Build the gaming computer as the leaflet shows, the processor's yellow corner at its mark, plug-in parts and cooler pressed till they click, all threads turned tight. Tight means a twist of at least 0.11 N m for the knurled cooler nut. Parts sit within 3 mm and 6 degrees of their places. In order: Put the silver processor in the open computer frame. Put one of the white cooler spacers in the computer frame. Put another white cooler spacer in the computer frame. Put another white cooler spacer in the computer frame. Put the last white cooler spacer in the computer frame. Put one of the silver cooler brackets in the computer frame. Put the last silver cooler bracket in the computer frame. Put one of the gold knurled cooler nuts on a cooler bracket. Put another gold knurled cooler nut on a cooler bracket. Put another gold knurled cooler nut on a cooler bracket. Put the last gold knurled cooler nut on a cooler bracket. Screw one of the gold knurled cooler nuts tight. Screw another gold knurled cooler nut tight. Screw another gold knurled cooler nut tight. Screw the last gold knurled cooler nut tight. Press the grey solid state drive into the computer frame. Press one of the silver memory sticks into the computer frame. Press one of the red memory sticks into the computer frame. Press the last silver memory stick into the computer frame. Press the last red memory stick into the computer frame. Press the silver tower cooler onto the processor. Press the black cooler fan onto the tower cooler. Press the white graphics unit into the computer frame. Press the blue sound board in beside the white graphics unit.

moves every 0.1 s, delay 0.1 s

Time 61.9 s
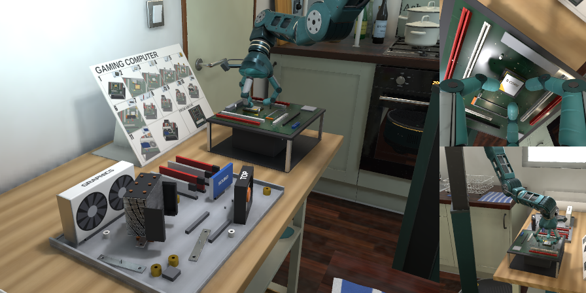C524 R524589531500600500552500586045t500469636i527516637m474515636e561524487

R454486491505503499500t500504500i495497500m505497500
R466490468503503500500t500502499i496498499m504498499
R486493447501504500500t500502500
R503498435499503501500t500503500
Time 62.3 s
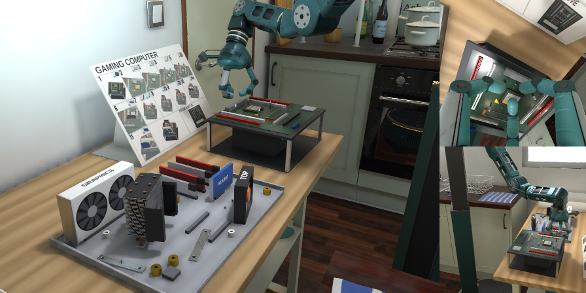C524 R508583528502600506555494583026t500478636i518511637m482510637e554523484

R510502434499503501500t500499500i498499499m502499499
R511506435498503501500t500502499i495497498m504497498
R510508435498503500500t500501500i499500500m501500500
R509508436498503500500t500503499i498499499m502499499
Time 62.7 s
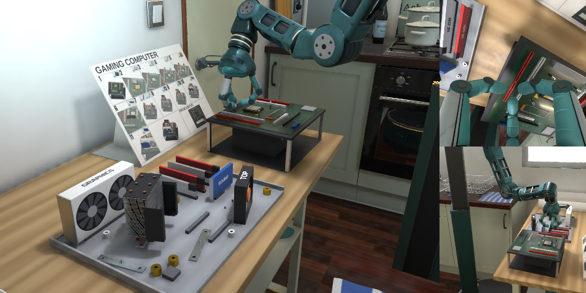C524 R510583501501600505559495580021t500479636i515509636m485509636e563536464

R510508436497503501500t500501500i502501501m498501501
R509512437497503501500i502501501m498501501
R508519440498503501500t500500501
R504533451
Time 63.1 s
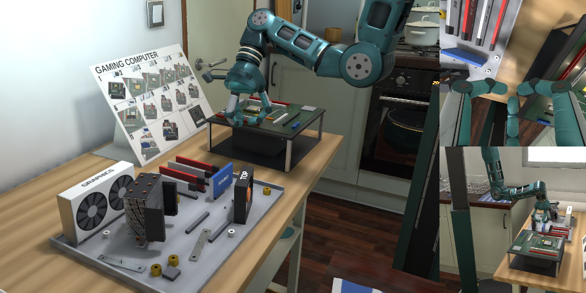C524 R513587474500600502563498578019t500481636i515509636m485509636e575541446

R499546465498502500500
R497547481498502500500
R497539493
R498523499
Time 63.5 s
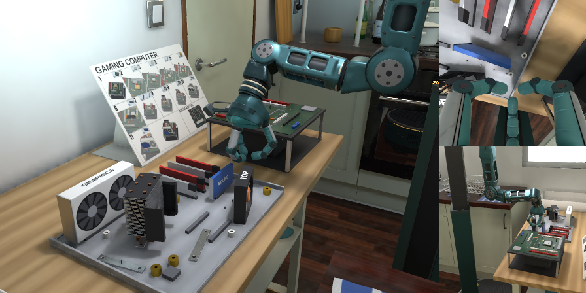C524 R514603458501600501565499576020t500481637i516509636m484509636e583542440

R499508500
hold
hold
hold
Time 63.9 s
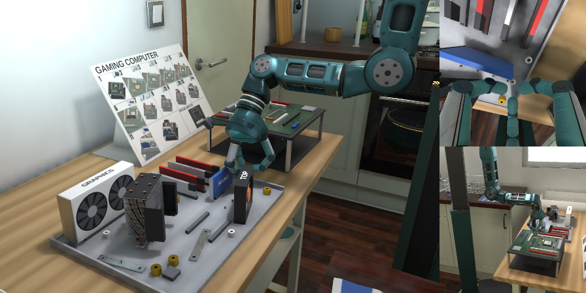C524 R513609458500600500565500576020t500481637i516509636m484509636e582542440

R500511500
R501522500
R501523500
R500516500
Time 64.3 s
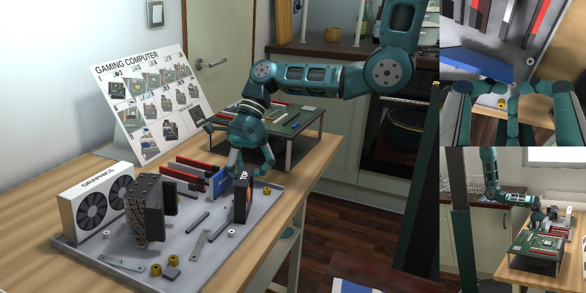C524 R513613457500600500565500576020t500481637i516509636m484509636e582542441

R500508500
hold
hold
Rt500503500i498499500m502499500
Rt500505500i496498500m504498500
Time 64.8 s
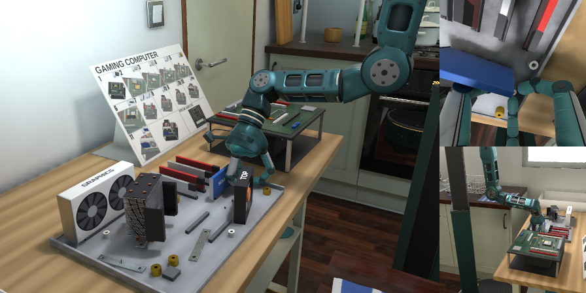C524 R513617458500600500565500576020t500481637i516509636m484509636e581542441

Rt500505500
Rt500505500i496498500m504498500
Rt500504500i496498500m504498500
Rt500504500i496498500m504498500
